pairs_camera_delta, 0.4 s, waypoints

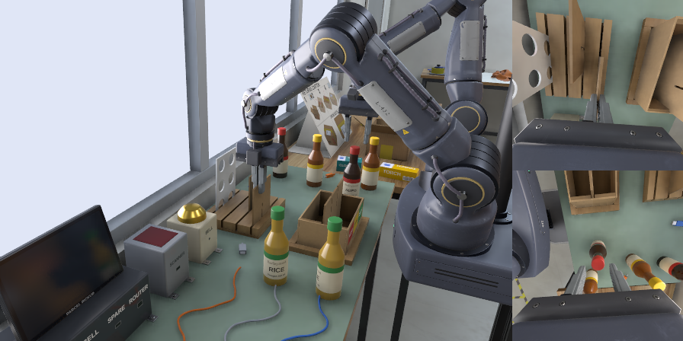R 294 -95 1221, -1 93 37, -92 -16 37, 44. L 8 44 1067, -1 93 37, 91 16 -37, 3. Base. Camera 555, 2 -93 -37

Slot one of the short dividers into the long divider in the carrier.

R: position x=+0 y=+0 z=+0 | L: position x=+21 y=-59 z=-29 rotation rx=+0.1 ry=-2.8 rz=-1.1 grip=-3 | base forward=+0 left=+0 turn_left=+0.0
